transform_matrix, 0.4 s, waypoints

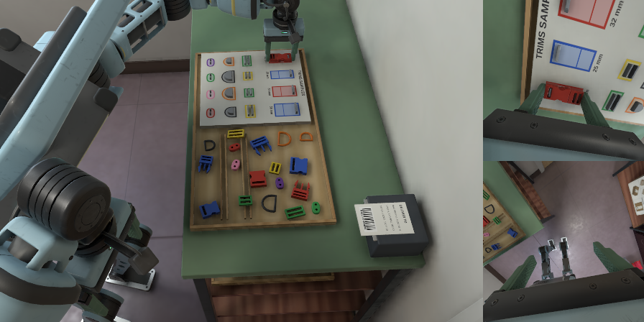R 393 -176 312, 0 0 -100, 0 -100 0, 110. L 468 643 39, -3 -1 -100, -95 -31 3, 66. Base. Camera 641 -338 907, -17 55 -82, 96 27 -2
right matrix: 1.000 0.000 0.003 0.393 0.000 -1.000 0.003 -0.176 0.003 -0.003 -1.000 0.312; gripper: 0.110
left matrix: 0.315 -0.949 -0.030 0.468 -0.949 -0.315 -0.009 0.643 -0.001 0.031 -1.000 0.039; gripper: 0.066
base: 0.000 0.000 0.000

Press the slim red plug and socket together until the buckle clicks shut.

right matrix: 1.000 0.000 0.000 0.396 0.000 -1.000 0.000 -0.173 0.000 0.000 -1.000 0.311
left matrix: 0.315 -0.946 -0.072 0.475 -0.949 -0.313 -0.028 0.647 0.004 0.077 -0.997 0.016; gripper: 0.026
